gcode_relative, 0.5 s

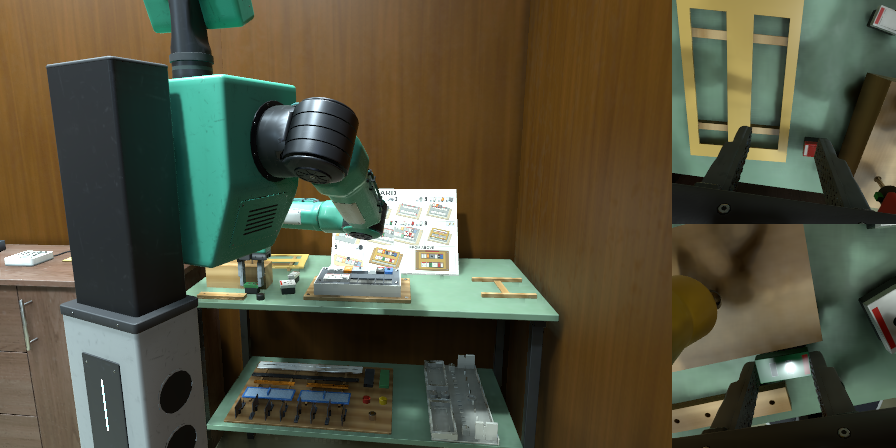R 432 201 36, 0 0 -100, 28 -96 0, 44. L 633 304 158, 0 0 -100, -94 -34 0, 56. Base. Camera -578 -622 459, 86 46 -20, 47 -88 -2

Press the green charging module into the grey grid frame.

T1 G91 G1 X3.4 Y-6.9 Z43.9 A-0.1 B0.1 C2.8 S27.9
